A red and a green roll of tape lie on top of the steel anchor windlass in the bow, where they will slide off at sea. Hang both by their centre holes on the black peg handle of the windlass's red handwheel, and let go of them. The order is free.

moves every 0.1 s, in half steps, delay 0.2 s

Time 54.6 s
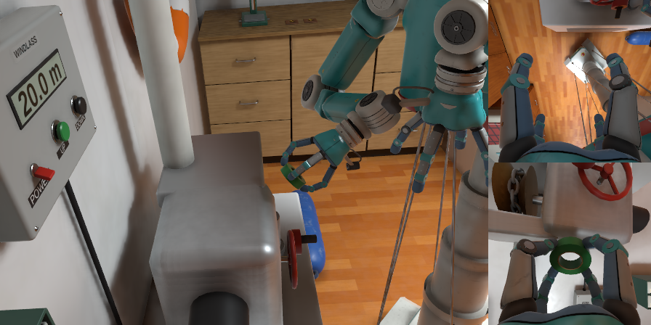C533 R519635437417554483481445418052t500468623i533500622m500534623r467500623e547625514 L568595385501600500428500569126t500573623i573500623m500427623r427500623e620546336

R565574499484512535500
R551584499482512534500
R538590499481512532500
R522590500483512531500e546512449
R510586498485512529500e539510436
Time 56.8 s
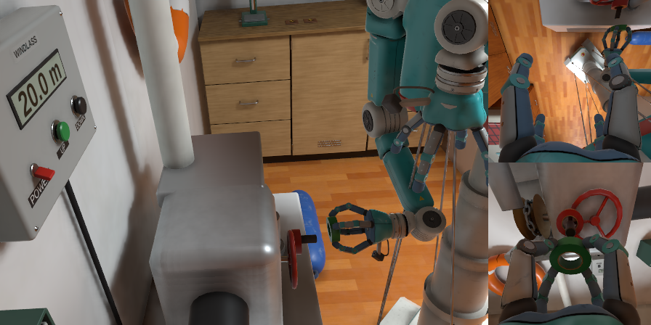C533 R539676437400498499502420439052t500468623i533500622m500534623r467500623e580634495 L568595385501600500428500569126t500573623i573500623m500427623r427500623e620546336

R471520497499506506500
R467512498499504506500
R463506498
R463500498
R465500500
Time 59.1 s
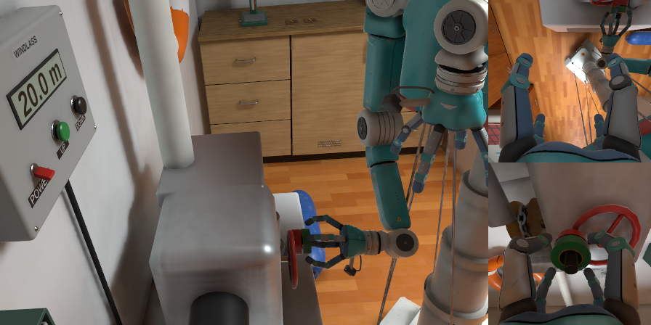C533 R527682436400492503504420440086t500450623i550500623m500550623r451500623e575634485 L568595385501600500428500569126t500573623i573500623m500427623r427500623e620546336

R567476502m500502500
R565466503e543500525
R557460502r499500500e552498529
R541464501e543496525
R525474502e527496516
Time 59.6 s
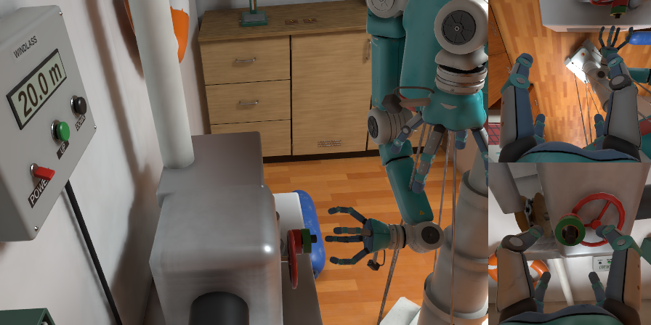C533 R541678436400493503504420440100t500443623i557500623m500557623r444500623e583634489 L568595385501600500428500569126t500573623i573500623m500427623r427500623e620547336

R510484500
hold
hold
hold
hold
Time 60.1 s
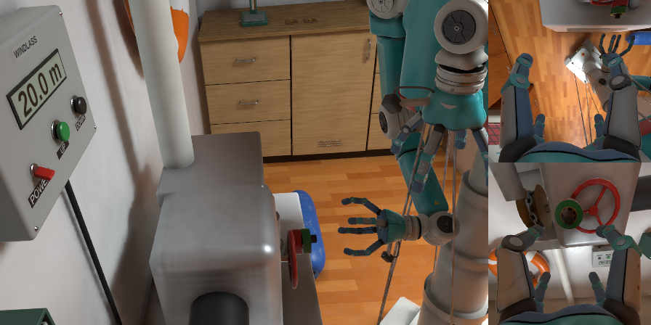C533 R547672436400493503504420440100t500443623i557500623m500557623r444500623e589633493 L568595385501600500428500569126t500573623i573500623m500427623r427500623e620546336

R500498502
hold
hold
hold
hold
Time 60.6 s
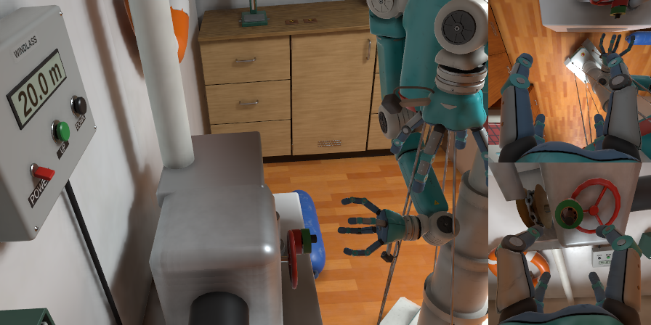C533 R547672436400492503505420440100t500443623i557500623m500557623r444500623e589633493 L568595385501600500428500569126t500573623i573500623m500427623r427500623e620546336

hold
hold
hold
hold
hold
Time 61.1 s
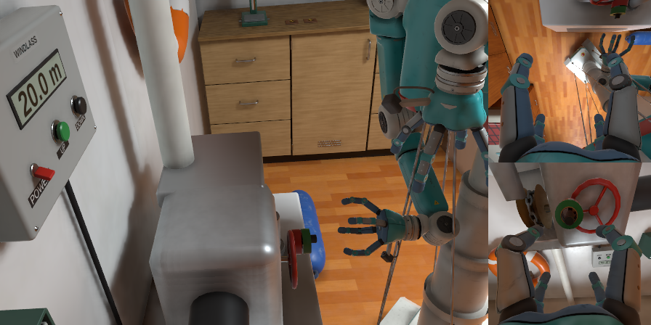C533 R547672436400492503505420440100t500443623i557500623m500557623r444500623e589633493 L568595385501600500428500569126t500573623i573500623m500427623r427500623e620546336

done
